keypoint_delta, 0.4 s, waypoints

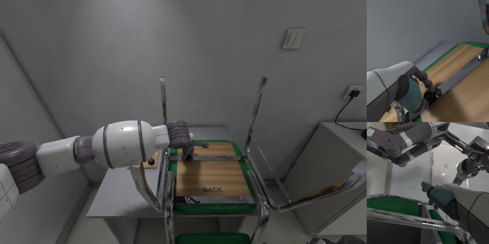R 320 705 215, -69 37 62, -72 -33 -61, 0, tips 83 118 98, 33 101 130, 7 105 137. L 19 564 515, 0 100 0, -14 0 -99, 0, tips 6 -44 152, 38 -74 155, 9 -55 87. Base. Head 0 35. Camera 1402, 0 58 81, 100 0 0

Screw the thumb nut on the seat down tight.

R500500500t501500500i500500500m500500500 L499501501499499493501499506t499506500i502495499m500500500 B500500500
